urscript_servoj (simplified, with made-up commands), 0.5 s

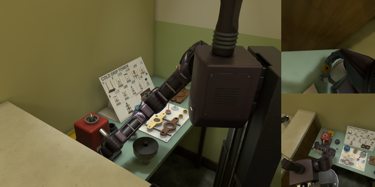R joints 31 20 -67 72 4 -48 62, 498 -49 17, 0 0 -100, 100 10 0, 36, tips 13 15 104, 20 63 105, 6 64 105, -8 34 55, -18 32 50. Torso joints 781. Base. Camera 245 653 860, 6 -86 -50, -100 -6 0
servoj([0.5388, 0.3443, -1.1766, 1.2499, 0.0737, -0.8388, 1.0754])
rq_move(142)
set_thumb([0.013, 0.015, 0.104])
set_index([0.020, 0.063, 0.105])
set_middle([0.006, 0.064, 0.105])
set_ring([-0.008, 0.034, 0.055])
set_little([-0.018, 0.032, 0.050])
set_torso([0.781])
set_base([0.000, 0.000, 0.0000])

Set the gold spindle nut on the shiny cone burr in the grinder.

rq_move(190)
set_thumb([0.013, 0.023, 0.104])
set_index([0.020, 0.056, 0.105])
set_middle([0.006, 0.054, 0.105])
set_little([-0.017, 0.033, 0.049])
set_base([0.000, 0.000, -0.0001])
